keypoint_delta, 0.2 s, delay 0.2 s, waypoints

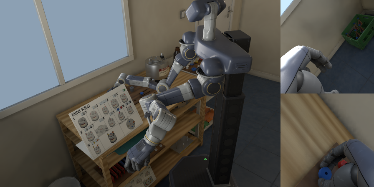R -296 954 1477, 0 100 0, -88 0 47, 19, tips 14 28 125, 24 61 126, 6 64 125, -10 40 58, -21 40 53. L -66 721 621, 0 100 0, 93 0 37, 45, tips 15 -17 124, 24 -76 126, 7 -77 125, -10 -40 66, -21 -39 60. Base. Camera 979, -4 52 85, 100 8 0

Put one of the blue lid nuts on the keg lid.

R526446522486500507512500493t502517495i498490497m500492497r500501498l500500499 L499500500505500502497500500t500499500i500500500r500500499l500500500 B500500501
